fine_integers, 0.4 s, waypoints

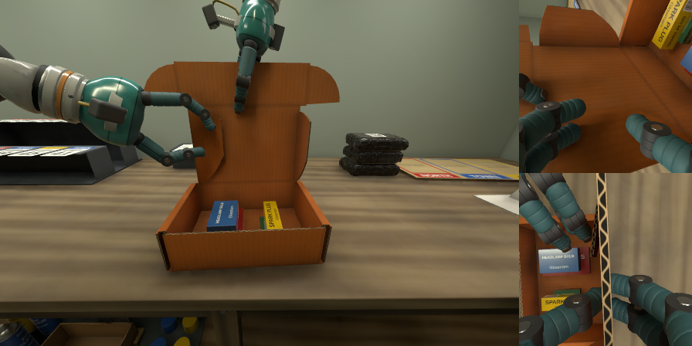R 546 19 1050, 1 26 -97, 100 2 1, 0, tips 0 -6 143, 12 7 145, -12 7 147. L 508 87 999, 44 -81 -40, -18 35 -92, 34, tips 0 25 145, 12 -24 147, -12 -28 148. Base. Head -2 23. Camera 199 -4 1057, 92 -4 -38, -4 -100 0
54593,1884,104971,-20643,-21119,-2816,0,0,-649,14284,1151,719,14513,-1151,675,14668,50849,8681,99850,-5887,23414,-15376,3418,0,2547,14536,1151,-2386,14659,-1152,-2776,14772,0,0,0,-413,3933

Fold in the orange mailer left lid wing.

54385,1692,104171,-20720,-21041,-2511,0,0,1449,13105,1151,-965,13713,-1152,-1414,13630,48182,16798,99850,-5912,23433,-15364,5748,0,3428,14525,1152,-3336,14650,-1152,-4585,14675,4,33,0,-412,3927
